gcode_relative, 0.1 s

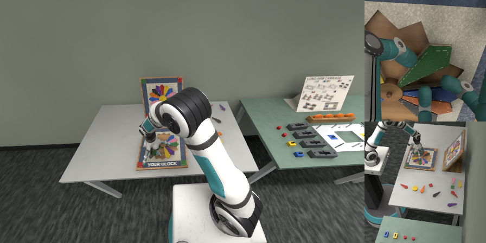R 430 348 31, 0 0 -100, 78 63 0, 39, tips 0 -28 133, 106 -34 135, 16 23 133, -16 22 133, -108 -35 133. Base. Camera 20 185 797, 66 -4 -75, -5 -100 0

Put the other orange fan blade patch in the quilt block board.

G91 G1 X0.0 Y0.0 Z0.0 A0.0 B0.0 C0.0 S40.2
